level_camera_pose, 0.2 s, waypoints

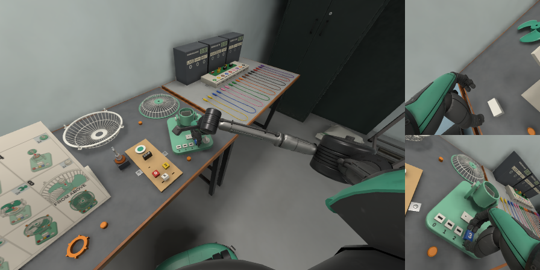R -10 481 426, 2 100 1, -31 0 95, 22, tips 15 28 124, 24 64 125, 8 65 125, -10 40 63, -22 39 57. L -803 365 -71, 0 100 0, 66 0 -75, 62, tips 15 -8 124, 24 -86 126, 6 -85 125, -10 -40 66, -21 -40 59. Base. Camera 529, 2 72 69, 100 -3 0
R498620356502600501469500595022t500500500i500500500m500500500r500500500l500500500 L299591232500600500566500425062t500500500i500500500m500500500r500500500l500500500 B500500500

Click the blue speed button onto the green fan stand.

R498620356502600501469500595018t500502500i500499500m499499499l500501500
